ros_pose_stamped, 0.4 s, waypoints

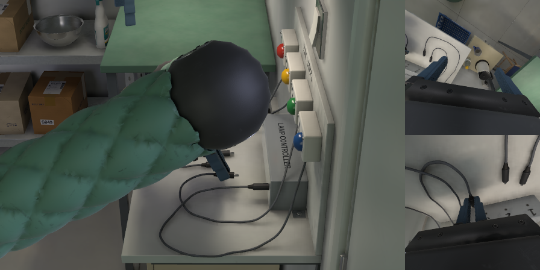R 689 63 42, 39 -15 -91, 37 93 0, 11. L 578 403 265, 0 0 -100, 0 100 0, 110. Camera 344 -971 789, 24 82 -52, 96 -29 -2
right_pose: {position: {x: 0.6886, y: 0.0628, z: 0.0423}, orientation: {x: 0.181, y: 0.959, z: -0.040, w: 0.213}}
right_gripper: {position: 0.0111}
left_pose: {position: {x: 0.5784, y: 0.4031, z: 0.2649}, orientation: {x: 0.000, y: -1.000, z: 0.001, w: 0.001}}
left_gripper: {position: 0.1100}

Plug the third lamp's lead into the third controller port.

right_pose: {position: {x: 0.7370, y: 0.0719, z: 0.0396}, orientation: {x: 0.154, y: 0.964, z: -0.033, w: 0.215}}
right_gripper: {position: 0.0001}
left_pose: {position: {x: 0.5801, y: 0.4035, z: 0.2640}, orientation: {x: 0.000, y: -1.000, z: 0.001, w: 0.002}}
